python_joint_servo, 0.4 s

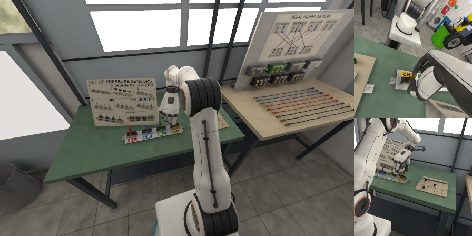R joints 5 33 79 -35 130 153, 547 -15 914, -1 -1 -100, -90 43 0, 2, tips 24 50 154, 26 82 156, 9 64 89, -14 60 80, -31 59 73. Torso joints 422. Base. Camera 20 132 1492, 68 -21 -70, -30 -95 0
arm.servo_j([0.084, 0.567, 1.379, -0.609, 2.274, 2.670])
arm.gripper.move(0.002)
arm.move_thumb(0.024, 0.050, 0.154)
arm.move_index(0.026, 0.082, 0.156)
arm.move_middle(0.009, 0.064, 0.089)
arm.move_ring(-0.014, 0.060, 0.080)
arm.move_little(-0.031, 0.059, 0.073)
torso.move(0.422)
base.move(0.000, 0.000, 0.000)

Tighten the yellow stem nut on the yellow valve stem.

arm.servo_j([0.000, 0.561, 1.384, -0.825, 2.322, 2.335])
arm.gripper.move(0.007)
arm.move_thumb(0.025, 0.047, 0.154)
arm.move_index(0.026, 0.086, 0.156)
arm.move_ring(-0.014, 0.059, 0.080)
